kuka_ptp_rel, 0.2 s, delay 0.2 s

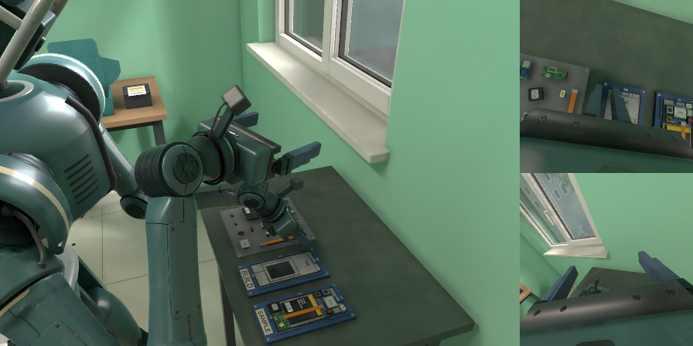R joints 41 35 -13 143 -131 74 32, 436 -111 470, 78 60 -16, 59 -80 -12, 110. L joints 19 5 -27 92 -6 -76 -147, 550 123 52, 59 6 -81, 9 -100 0, 17. Torso joints 449. Base. Camera 299 -669 757, 15 84 -53, 98 -20 -3

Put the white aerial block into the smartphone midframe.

R: PTP_REL {A1 0.11, A2 -0.03, A3 -0.05, A4 0.00, A5 -0.01, A6 0.08, A7 0.05}
L: PTP_REL {A1 4.72, A2 3.44, A3 0.47, A4 -5.35, A5 9.69, A6 -7.34, A7 -2.03}
